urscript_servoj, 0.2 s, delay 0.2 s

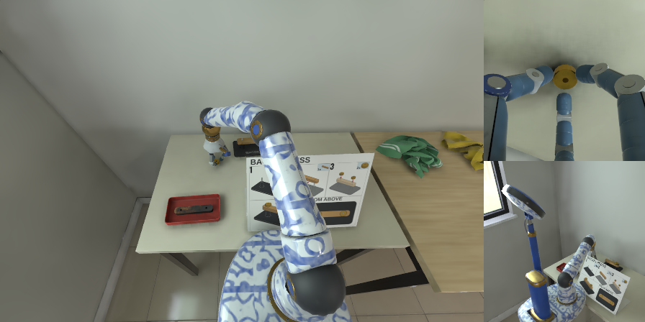R joints -11 60 29 69 -29 58 -62, 583 264 887, 0 1 -100, -25 97 1, 29, tips 0 -22 146, 19 11 147, -20 11 146. Torso joints 577. Base. Head -1 52. Camera 16 150 1595, 62 -1 -79, -1 -100 0
servoj([-0.1933, 1.0385, 0.5009, 1.2056, -0.4976, 1.0141, -1.0797])
rq_move(203)
set_thumb([0.000, -0.022, 0.146])
set_index([0.019, 0.011, 0.147])
set_middle([-0.020, 0.011, 0.146])
set_torso([0.577])
set_base([0.000, 0.000, 0.0000])
set_head([-0.0140, 0.9043])

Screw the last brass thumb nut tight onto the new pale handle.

servoj([-0.1977, 1.0538, 0.4938, 1.2102, -0.5028, 0.9922, -1.0735])
rq_move(221)
set_thumb([0.000, -0.017, 0.145])
set_index([0.012, 0.007, 0.144])
set_middle([-0.013, 0.008, 0.144])
set_head([-0.0159, 0.9032])
